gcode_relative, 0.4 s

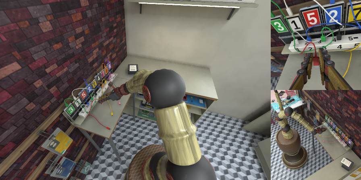R 608 79 130, 50 66 -56, 69 -69 -21, 15. Base. Camera 43 145 762, 58 -39 -72, -56 -83 0

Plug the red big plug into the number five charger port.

G91 G1 X72.3 Y-29.2 Z15.7 A11.9 B-21.1 C-8.4 S7.9
